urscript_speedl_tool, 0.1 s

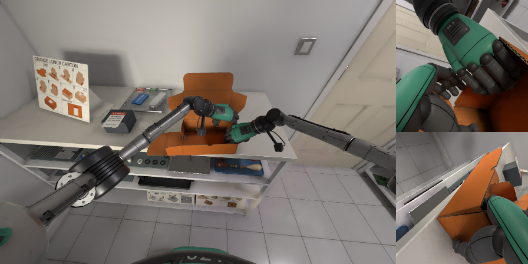R 166 505 439, -7 92 38, -98 0 -18, 10, tips 14 38 124, 20 64 125, 4 62 124, -13 61 121, -27 66 109. L 123 437 496, 19 88 44, -98 19 4, 56, tips 15 -12 124, 21 -84 125, 4 -82 125, -13 -82 121, -27 -85 109. Base. Head 3 43. Camera 1426, 0 70 71, 100 0 0

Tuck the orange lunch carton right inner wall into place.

speedl(in_tool([-0.017, 0.009, -0.041, 0.08, -0.28, 0.16]), a=5) # right
rq_move(147) # right
set_thumb([0.001, -0.078, 0.000]) # right
set_index([0.005, 0.089, 0.001]) # right
set_middle([0.000, 0.057, 0.006]) # right
set_ring([0.000, 0.040, 0.000]) # right
set_little([0.000, 0.053, 0.000]) # right
speedl(in_tool([0.000, 0.000, 0.000, 0.00, 0.00, 0.00]), a=5) # left
rq_move(116) # left
set_thumb([0.000, 0.000, 0.000]) # left
set_index([-0.003, 0.010, 0.004]) # left
set_middle([0.000, 0.000, 0.000]) # left
set_ring([0.000, 0.000, 0.000]) # left
set_little([0.000, 0.000, 0.000]) # left
set_base([0.000, 0.000, 0.00])
set_head([0.00, 0.00])
